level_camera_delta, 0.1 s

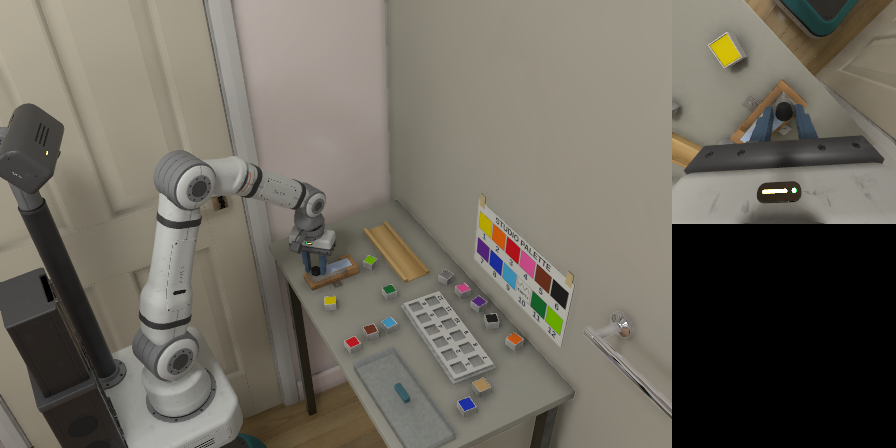R -135 1177 1282, 0 100 0, -96 0 30, 31. Base. Camera 2022, -4 63 78, 100 7 0

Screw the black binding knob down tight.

R500500500500449500500 B500500500
